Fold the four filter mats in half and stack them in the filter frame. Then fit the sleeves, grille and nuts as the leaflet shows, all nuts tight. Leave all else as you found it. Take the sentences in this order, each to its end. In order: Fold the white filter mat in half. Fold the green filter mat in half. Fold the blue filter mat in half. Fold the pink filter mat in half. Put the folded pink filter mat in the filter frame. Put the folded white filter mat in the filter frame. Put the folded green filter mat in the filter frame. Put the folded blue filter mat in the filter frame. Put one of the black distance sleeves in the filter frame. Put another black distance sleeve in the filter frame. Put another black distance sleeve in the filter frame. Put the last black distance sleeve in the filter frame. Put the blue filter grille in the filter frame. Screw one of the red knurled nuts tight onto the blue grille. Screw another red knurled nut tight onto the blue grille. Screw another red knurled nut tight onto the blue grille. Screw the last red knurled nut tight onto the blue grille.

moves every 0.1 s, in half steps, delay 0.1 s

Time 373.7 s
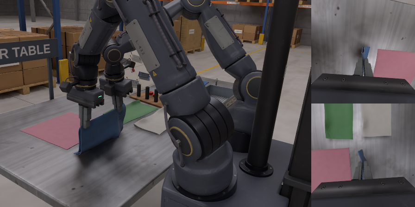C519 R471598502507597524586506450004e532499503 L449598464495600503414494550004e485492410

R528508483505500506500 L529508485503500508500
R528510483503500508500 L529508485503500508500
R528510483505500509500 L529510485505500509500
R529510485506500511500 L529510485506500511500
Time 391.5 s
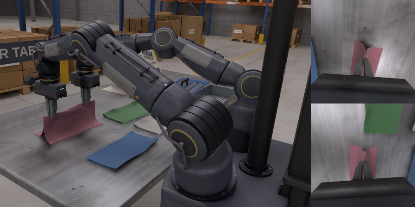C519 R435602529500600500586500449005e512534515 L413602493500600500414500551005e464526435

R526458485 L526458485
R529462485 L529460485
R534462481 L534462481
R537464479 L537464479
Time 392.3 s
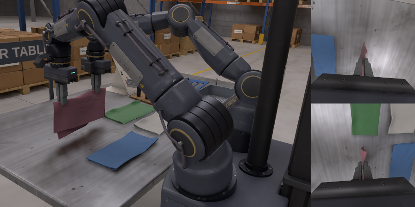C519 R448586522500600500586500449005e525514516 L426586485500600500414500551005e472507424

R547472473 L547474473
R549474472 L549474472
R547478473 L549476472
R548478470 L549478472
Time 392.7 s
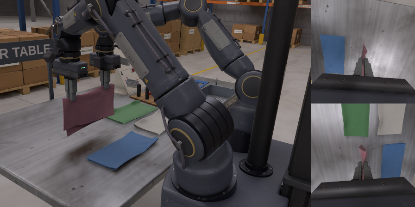C519 R457580516500600500586500449005e534505516 L435581480500600500414500551005e477499417

R549478472 L549478472
R550478470 L549478472
R550480470 L550480470
R550482470 L550482470
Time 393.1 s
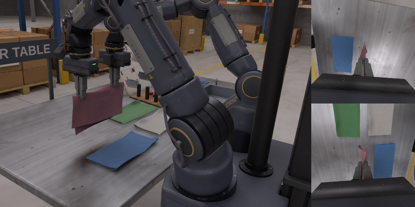C519 R467576511500600500586500449005e543498515 L445576474500600500414500550005e483493409

R549484472 L550484470
R550484470 L550486470
R550486470 L549486472
R549488472 L549488472
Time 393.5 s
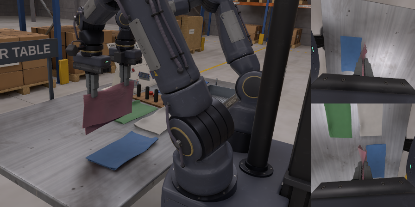C519 R477573505500600500586500449005e552492513 L455573468500600500414500551005e489488402

R547490473 L547490473
R546492474 L546492474
R546492474 L546494474
R544494475 L544494475
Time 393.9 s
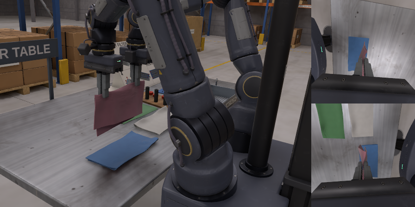C519 R487571499500600500586500449005e560488512 L465571462500600500414500551005e495485395

R541494475 L544494475
R541494475 L541494475
R540494476 L538496477
R538496477 L537496479
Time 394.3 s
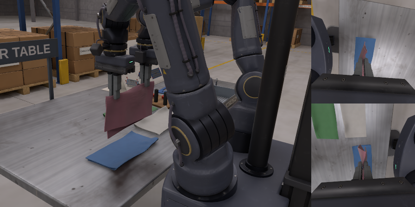C519 R495570494500600500586500449005e568486510 L474570457500600500414500551005e500484389

R535496480 L537496479
R535496480 L537496479
R534498481 L534496481
R531498481 L531496481
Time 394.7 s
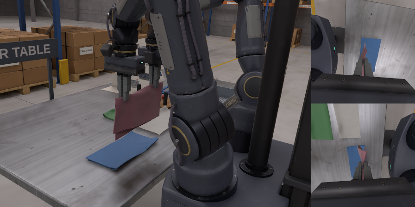C519 R503569490500600500586500449005e574484508 L481569453500600500414500551005e504483383

R529498482 L529498482
R528498483 L529498485
R526498485 L526498487
R524498486 L523498487
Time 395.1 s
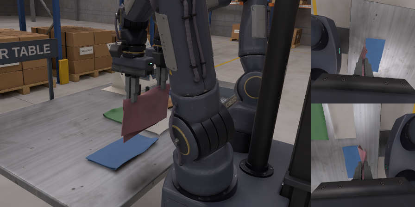C519 R509569486500600500586500449005e579483507 L487569449500600500414500551005e506483379

R515498493 L515500490
L506500495
R502500499
R502500499
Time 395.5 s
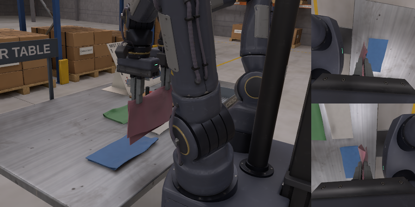C519 R512569484500600500586500449005e581483507 L490569448500600500414500551005e508483377

hold
hold
hold
hold
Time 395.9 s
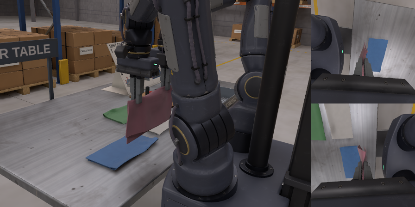C519 R512569484501600500586500449005e581483507 L490569448500600500414500551005e508483377

hold
hold
hold
hold
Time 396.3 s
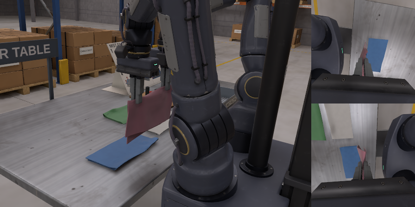C519 R512569484501600500586500449005e581483507 L490569448500600500414500551005e508483377

hold
hold
hold
hold
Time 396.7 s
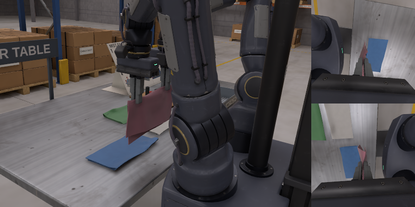C519 R512569484501600500586500449005e581483507 L490569448500600500414500551005e508483377

hold
hold
hold
R497502500 L497502500
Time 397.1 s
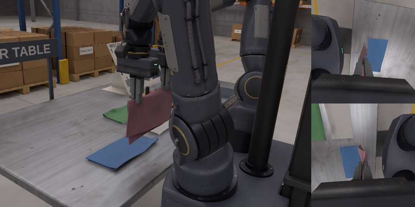C519 R512569484501600500586500449005e581483507 L490569448500600500414500551005e508483377

R491504502 L492504503
R488506504 L488506504
R487508506 L487508506
R487508506 L485508504
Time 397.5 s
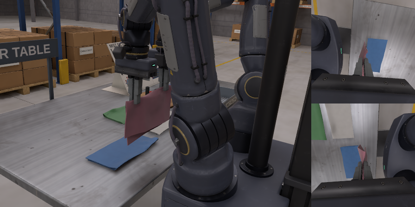C519 R510570485501600500586500449005e579483507 L488570448500600500414500551005e507483378

R484508505 L485508504
R484508505500500503500 L487510506
R484510505 L485510507
R485510507 L482510506
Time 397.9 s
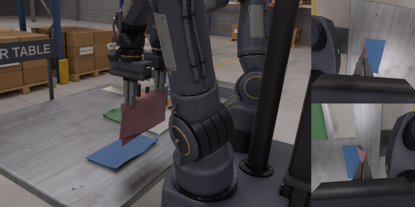C519 R506572486500600500586500449005e575484508 L485572450500600500414500551005e505483381

R482510506 L482510506
R481512508 L482512506
R481512508 L481512508
R481512508 L479512509
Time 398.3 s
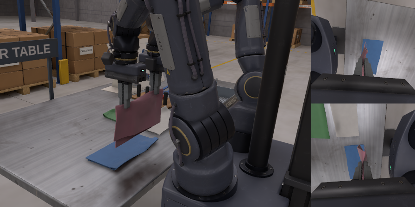C519 R502575488500600500586500449005e571485509 L481575451500600500414500551005e503483384

R479512509 L480512510
R477512510 L480512510
R480512510 L480512510
R479514512 L477514510
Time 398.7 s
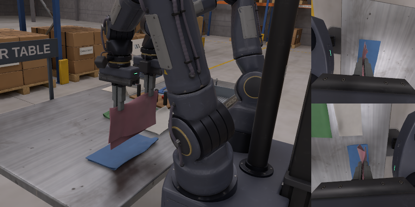C519 R497577490500600500586500450005e566486510 L476578453500600499414500551005e500484388

R479514512 L477514510
R477514513 L477514513
R477514513 L477516513
R477516513 L477516513
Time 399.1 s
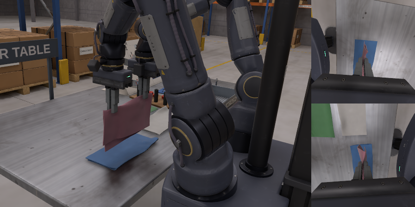C519 R493581493500600500586500450005e561488511 L471581456500600500414500550005e496485392

R477516513 L477516513
R476516514 L478516515
R476516514 L477516516
R476518514 L476516514
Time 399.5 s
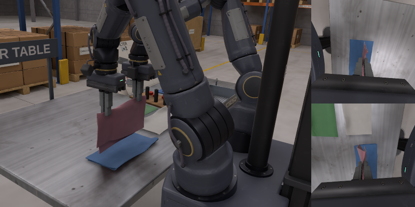C519 R487584496500600500586500450005e555490512 L466584459500600500414500551005e492486397

R474518515 L474516515
R474516515 L474516515
R476516514 L476516514
R474516515 L474518515
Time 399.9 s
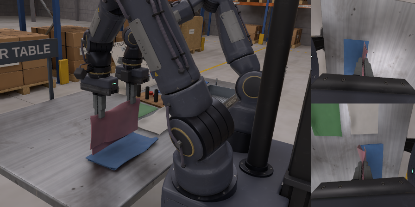C519 R481588499500600500586500450005e550493514 L460588463500600500414500551005e488489402

R474516515 L474518515
R472516517 L474516515
R474516515 L474514515
R472516517 L472514517
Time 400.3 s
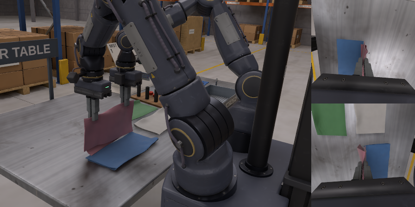C519 R476592502500600500586500450005e544497515 L454592466500600499414500551005e484492406

R472514517 L472514517
R474514515499500498500 L474514515
R474512515 L474514515500500497500
R472512517499500498500 L472512517
